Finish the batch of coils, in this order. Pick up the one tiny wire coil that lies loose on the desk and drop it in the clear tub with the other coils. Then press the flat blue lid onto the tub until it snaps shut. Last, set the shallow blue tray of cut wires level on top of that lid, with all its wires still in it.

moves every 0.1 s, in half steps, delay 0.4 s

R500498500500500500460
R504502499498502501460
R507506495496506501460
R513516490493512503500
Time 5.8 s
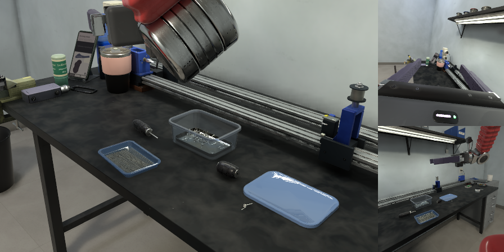C525 R478524416469508595595494532128

R522530485487520505500
R531540481483526507500
R537546479481530507460
R538550476480532508460
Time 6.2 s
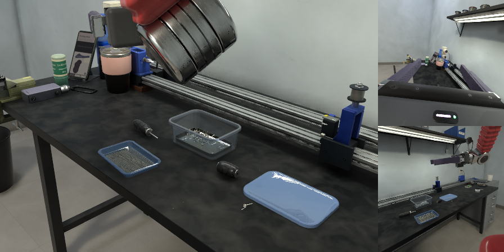C525 R479525415471510595596496529128

R537550474478532509460
R537548474478532509460
R536550472480532508460
R536550472480532508460
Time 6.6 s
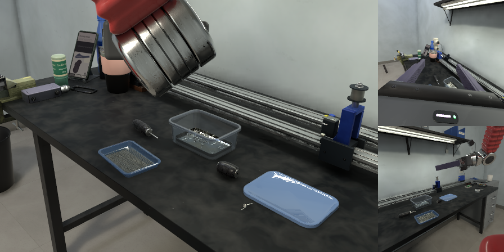C525 R485534411489519597599503511098

R536550472478532509463
R536550472478532509500
R536550471478532509500
R536550471478532509500
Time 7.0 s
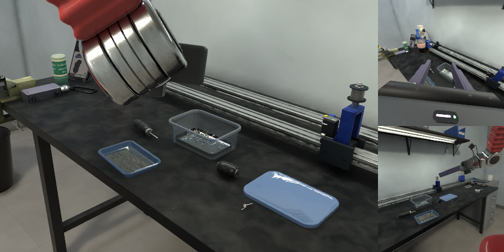C525 R492544406506532595599509490067

R535548469480532508500
R535548469480532508500
R532548468478532509500
R532550468478532509500
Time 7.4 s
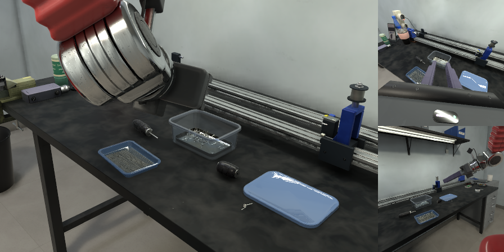C525 R500556400526548584592512464030

R534550467478532509500
R534550467479532506500
R533550469479532506500
R532552472480534508500
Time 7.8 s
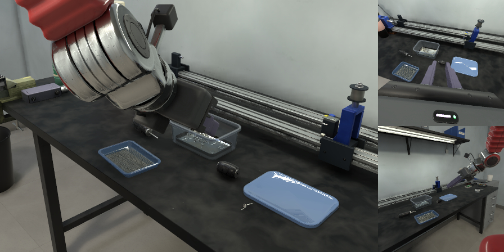C525 R507565394539559571583512445030

R532552477478534509500
R529556482481526507500
R529566491489514504500
R527560498
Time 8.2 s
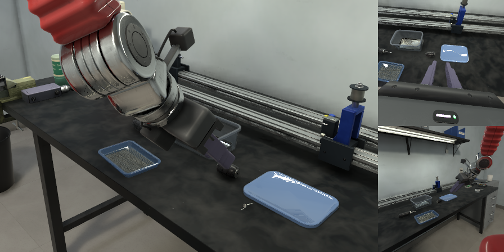C525 R514576387549571551568506427030

R520542503
R512520504
hold
hold
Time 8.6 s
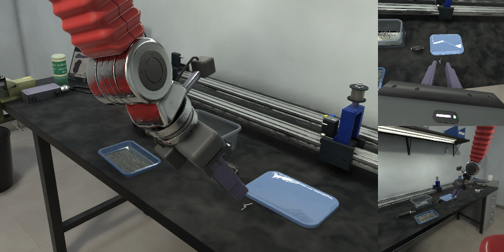C525 R521591384552579533553500415030

hold
hold
hold
hold
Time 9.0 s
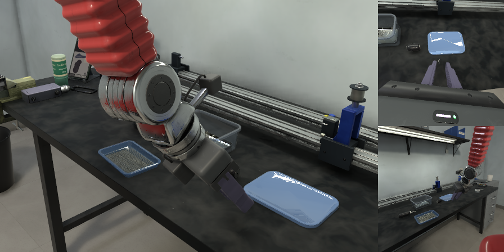C525 R523595384552579532553500415030

hold
hold
hold
R500496500
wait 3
R504500505
R509504512
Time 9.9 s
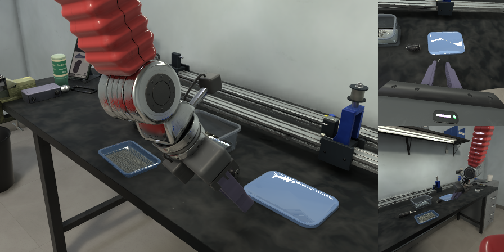C525 R523595384552579532553500415030

R517510521
R521514526
R518516523
R512512513
R504506505
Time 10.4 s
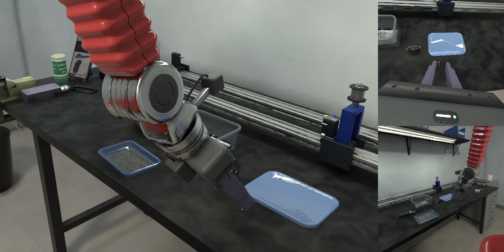C525 R524595385552579532553500415030

hold
hold
R500498500
R503502501500502500500
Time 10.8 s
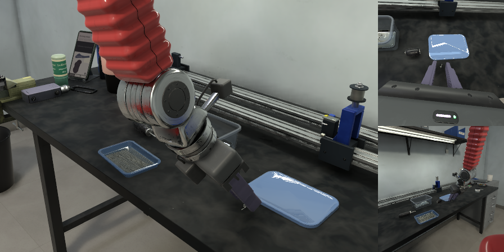C525 R527599390552579532553500415030

R503506501
R503508501
R503508501
R503508501
R500498500
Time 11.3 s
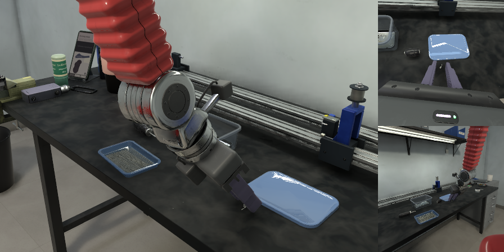C525 R528600390553579532552500415030

hold
hold
hold
hold
hold
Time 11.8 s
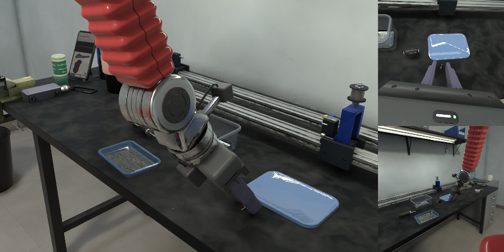C525 R528600390553579532552500415030

R500498500500500500470
hold
hold
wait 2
R500498500
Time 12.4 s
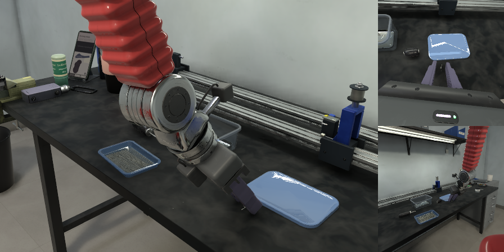C525 R528600390553579532552500415030

hold
hold
hold
hold
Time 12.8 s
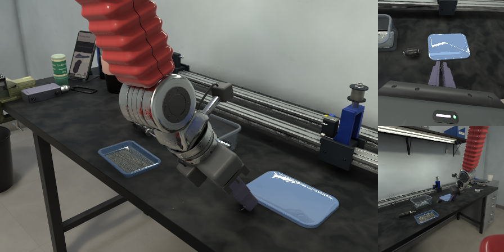C525 R528600390553579532552500415005

R496486501499506509507
R495472504500512515500
R496456506499516513500
R497446510499516507500
